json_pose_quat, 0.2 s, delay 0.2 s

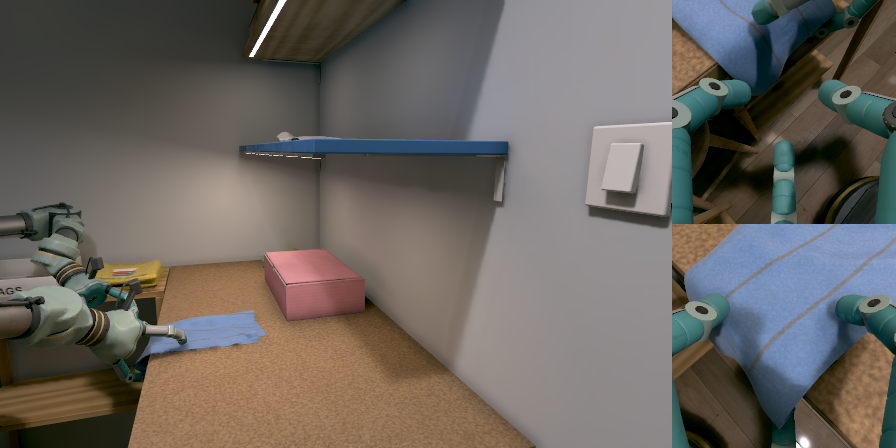R 593 -33 -1, 58 58 -57, 41 -81 -41, 82, tips 0 -51 147, 42 24 147, -42 24 147. L 499 65 8, 57 -58 -58, -41 -81 41, 55, tips 0 36 147, 31 -18 147, -31 -18 147. Base. Camera 685 -880 385, 30 94 -17, 95 -31 1
{"right": {"position": [0.593, -0.033, -0.001], "rotation": [0.282, -0.879, -0.115, -0.366], "gripper": 0.082, "thumb": [0.000, -0.051, 0.147], "index": [0.042, 0.024, 0.147], "middle": [-0.042, 0.024, 0.147]}, "left": {"position": [0.499, 0.065, 0.008], "rotation": [0.283, 0.880, -0.118, 0.363], "gripper": 0.055, "thumb": [0.000, 0.036, 0.147], "index": [0.031, -0.018, 0.147], "middle": [-0.031, -0.018, 0.147]}, "base": [0.000, 0.000, 0.000]}

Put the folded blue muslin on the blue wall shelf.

{"right": {"position": [0.581, -0.036, 0.004], "gripper": 0.072, "thumb": [0.000, -0.044, 0.147], "index": [0.038, 0.022, 0.146], "middle": [-0.038, 0.022, 0.147]}, "left": {"index": [0.030, -0.018, 0.147], "middle": [-0.030, -0.018, 0.147]}}
